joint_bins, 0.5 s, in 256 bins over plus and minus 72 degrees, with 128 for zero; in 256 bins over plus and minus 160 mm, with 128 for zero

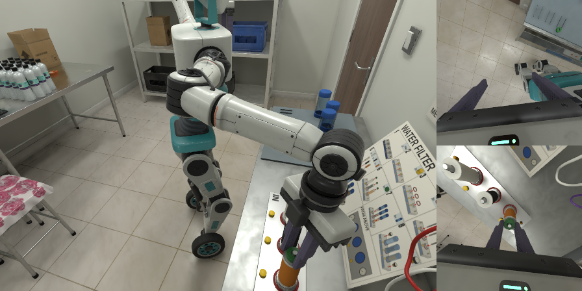R joints 67 116 -78 69 -82 89 -54, 108 -761 165, -10 -2 -99, 14 -99 0, 30. L joints 22 126 21 127 -35 99 -138, 223 299 377, 0 0 -100, 0 -100 0, 128. Torso joints 385. Base. Camera -83 -976 633, 15 79 -59, 98 -21 -3

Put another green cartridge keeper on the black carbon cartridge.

127 128 132 128 128 131 128 90 128 128 128 128 128 128 128 255 128 128 128 128
